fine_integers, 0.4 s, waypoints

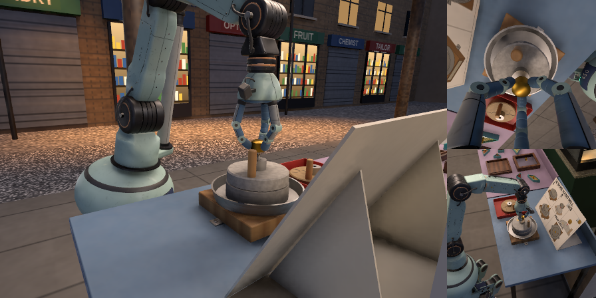R 410 -132 983, 0 0 -100, -86 50 0, 26, tips 0 -21 146, 18 11 146, -18 11 146. Base. Camera 593 -703 1118, -41 88 -24, 90 43 1
41029,-13236,98304,-15627,27237,60,2593,0,-2090,14600,1763,1058,14601,-1831,1114,14638,0,0,0

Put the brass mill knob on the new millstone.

41080,-13216,97741,-15624,27237,57,1201,0,-862,14086,279,322,13900,-211,133,13796,7,12,3
